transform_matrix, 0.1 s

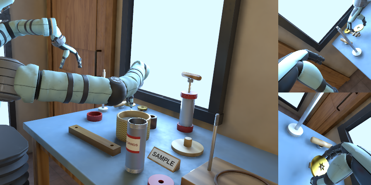R 673 -88 58, 0 0 -100, 50 86 0, 50, tips 13 8 105, 18 70 105, 3 70 106. L 486 144 215, 0 0 -100, -100 0 0, 81, tips 13 10 103, 18 -89 104, 3 -90 105. Base. Camera -68 -894 387, 68 69 -24, 72 -69 7
right matrix: -0.863 0.505 0.001 0.673 0.505 0.863 -0.005 -0.088 -0.004 -0.003 -1.000 0.058; gripper: 0.050; thumb: 0.013 0.008 0.105; index: 0.018 0.070 0.105; middle: 0.003 0.070 0.106
left matrix: 0.000 -1.000 -0.005 0.486 -1.000 0.000 0.002 0.144 -0.002 0.005 -1.000 0.215; gripper: 0.081; thumb: 0.013 0.010 0.103; index: 0.018 -0.089 0.104; middle: 0.003 -0.090 0.105
base: 0.000 0.000 0.000

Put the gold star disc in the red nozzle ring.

right matrix: -0.985 0.170 -0.003 0.640 0.170 0.985 -0.001 -0.109 0.003 -0.002 -1.000 0.065; gripper: 0.034; thumb: 0.013 0.016 0.104; index: 0.018 0.066 0.105; middle: 0.004 0.068 0.105
left matrix: 0.001 -1.000 -0.006 0.486 -1.000 -0.001 0.003 0.143 -0.003 0.006 -1.000 0.215
